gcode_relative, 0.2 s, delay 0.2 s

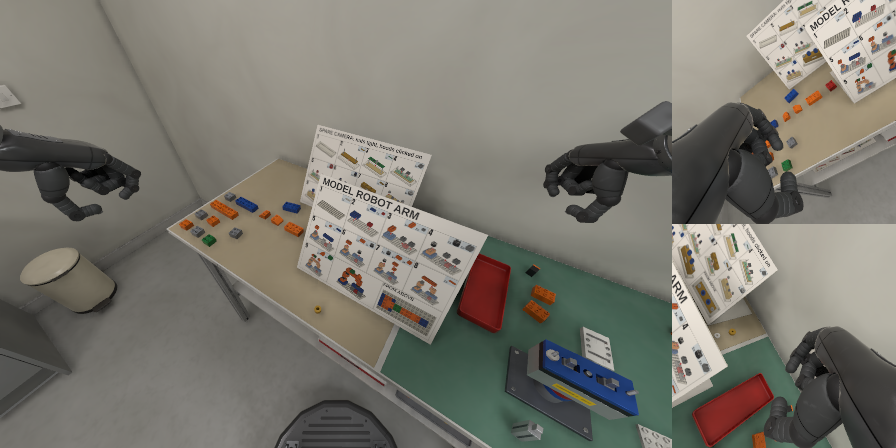R 370 -365 1215, 0 0 -100, 100 -1 0, 17, tips 17 24 106, 17 70 107, 6 43 74, -10 40 66, -21 39 60. L 368 363 1214, 0 0 -100, -86 51 0, 15, tips 17 -26 107, 17 -68 108, 6 -43 74, -10 -40 66, -22 -39 59. Base. Head 0 45. Camera 73 1 1470, 71 0 -71, 0 -100 0

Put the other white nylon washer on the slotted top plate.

T1 G91 G1 X-0.1 Y0.3 Z0.1 A0.0 B0.0 C0.0 S16.8
T2 G91 G1 X-0.1 Y0.3 Z-0.1 A0.0 B0.0 C0.0 S15.6
M100 (base) 3.2 2.4 2.6
